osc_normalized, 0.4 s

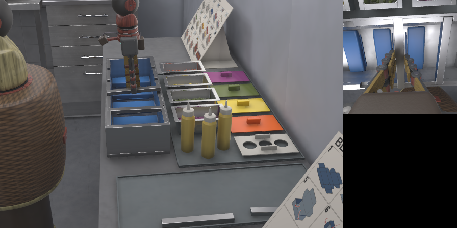R 416 141 129, 6 0 -100, 4 -100 0, 19. Base. Camera 424 -1225 749, 8 88 -47, 100 -8 1

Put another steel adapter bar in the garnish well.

[-0.003, 0.001, -0.062, 0.001, 0.044, 0.014, 0.84, 0.000, 0.000, 0.000]
